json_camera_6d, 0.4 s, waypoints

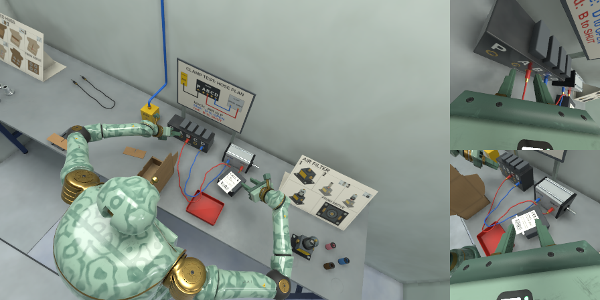R 110 157 1089, -52 -26 81, 83 -39 40, 42. L -288 -93 1323, 53 7 84, 84 5 -54, 38. Base. Camera 2064, 17 -54 -83
{"right": {"position": [0.110, 0.157, 1.089], "rotation": [-0.217, -0.882, -0.418, 0.826, -0.394, 0.403], "gripper": 0.042}, "left": {"position": [-0.288, -0.093, 1.323], "rotation": [0.076, -0.997, 0.033, 0.842, 0.046, -0.538], "gripper": 0.038}, "base": [0.000, 0.000, 0.000]}

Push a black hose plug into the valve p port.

{"right": {"position": [0.110, 0.157, 1.089], "rotation": [-0.217, -0.882, -0.418, 0.826, -0.394, 0.403], "gripper": 0.042}, "left": {"position": [-0.359, -0.136, 1.305], "rotation": [0.062, -0.993, -0.099, 0.953, 0.088, -0.289], "gripper": 0.045}, "base": [0.000, 0.000, 0.000]}
